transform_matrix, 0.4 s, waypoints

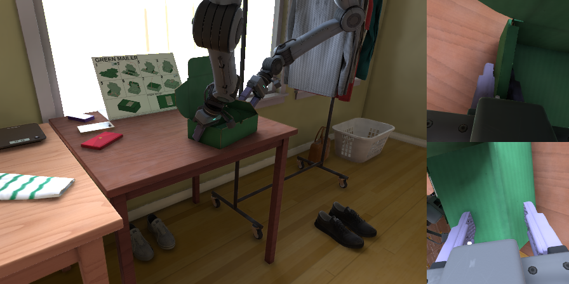R 235 -116 100, 25 64 -73, -7 -74 -67, 66. L 299 126 24, 47 -4 -88, -10 -99 -1, 13. Base. Camera -309 948 429, 51 -77 -39, -83 -55 1
right matrix: 0.967 -0.073 0.246 0.235 -0.218 -0.735 0.642 -0.116 0.134 -0.674 -0.727 0.100; gripper: 0.066
left matrix: 0.876 -0.101 0.471 0.299 -0.092 -0.995 -0.043 0.126 0.473 -0.005 -0.881 0.024; gripper: 0.013
base: 0.000 0.000 0.000

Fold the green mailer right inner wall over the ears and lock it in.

right matrix: 0.971 -0.090 0.222 0.236 -0.184 -0.873 0.452 -0.095 0.154 -0.479 -0.864 0.089
left matrix: 0.871 -0.102 0.481 0.299 -0.097 -0.995 -0.036 0.125 0.482 -0.015 -0.876 0.023; gripper: 0.004
